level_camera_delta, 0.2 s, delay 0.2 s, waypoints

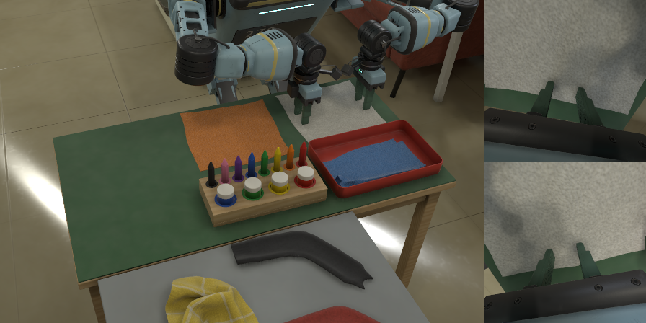R 180 958 1274, 0 100 0, 35 0 -94, 38. L 364 957 1346, 0 100 0, -35 0 94, 38. Base. Camera 1731, 1 67 75, 100 -1 0

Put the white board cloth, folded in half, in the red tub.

R500504500499500500495 L500502500500499501495 B500500500
